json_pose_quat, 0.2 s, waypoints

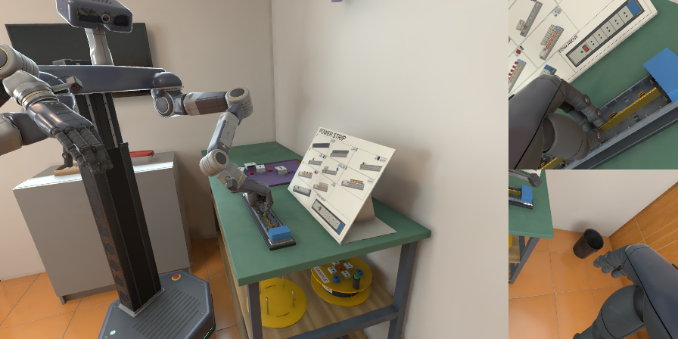R 322 -261 312, 0 0 -100, 98 17 0, 96, tips 15 -12 123, 21 106 124, 4 106 125, -13 107 122, -28 104 102. L 541 116 46, 7 10 -99, -70 -70 -12, 0, tips 15 -41 124, 23 -52 125, 5 -52 125, -10 -43 56, -22 -42 51. Base. Camera 911 -516 454, -50 80 -33, 86 51 -6
{"right": {"position": [0.322, -0.261, 0.312], "rotation": [0.000, -0.643, -0.766, -0.001], "gripper": 0.096, "thumb": [0.015, -0.012, 0.123], "index": [0.021, 0.106, 0.124], "middle": [0.004, 0.106, 0.125], "ring": [-0.013, 0.107, 0.122], "little": [-0.028, 0.104, 0.102]}, "left": {"position": [0.541, 0.116, 0.046], "rotation": [0.061, -0.923, 0.380, -0.012], "gripper": 0.000, "thumb": [0.015, -0.041, 0.124], "index": [0.023, -0.052, 0.125], "middle": [0.005, -0.052, 0.125], "ring": [-0.010, -0.043, 0.056], "little": [-0.022, -0.042, 0.051]}, "base": [0.000, 0.000, 0.000]}

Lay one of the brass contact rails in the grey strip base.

{"left": {"position": [0.541, 0.116, 0.045], "rotation": [0.061, -0.923, 0.380, -0.015], "thumb": [0.020, -0.078, 0.103], "index": [0.019, -0.033, 0.116], "middle": [0.005, -0.033, 0.114], "ring": [-0.011, -0.042, 0.056]}}
